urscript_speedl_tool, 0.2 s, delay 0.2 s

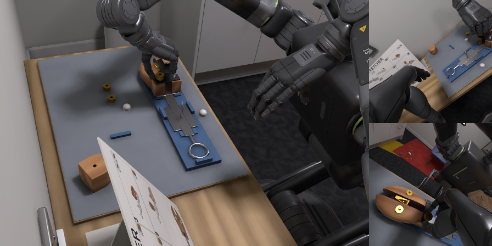R -7 626 812, 0 100 0, 96 0 29, 13, tips 15 28 124, 16 67 126, 6 44 74, -10 40 66, -22 40 59. L 238 509 597, 0 100 0, 95 0 30, 96, tips 15 12 123, 21 -106 124, 4 -106 125, -13 -107 122, -28 -104 102. Camera 718, 6 70 71, 100 -9 0

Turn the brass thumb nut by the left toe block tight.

speedl(in_tool([0.000, 0.000, 0.000, 0.00, 0.00, 0.00]), a=5) # right
rq_move(244) # right
set_thumb([-0.005, 0.024, -0.001]) # right
set_index([-0.005, 0.006, 0.001]) # right
set_middle([0.000, 0.000, 0.000]) # right
set_ring([0.000, 0.000, 0.000]) # right
set_little([0.000, 0.000, 0.000]) # right
speedl(in_tool([0.000, 0.000, 0.000, 0.00, 0.00, 0.00]), a=5) # left
rq_move(0) # left
set_thumb([0.000, 0.000, 0.000]) # left
set_index([0.000, 0.000, 0.000]) # left
set_middle([0.000, 0.000, 0.000]) # left
set_ring([0.000, 0.000, 0.000]) # left
set_little([0.000, 0.000, 0.000]) # left
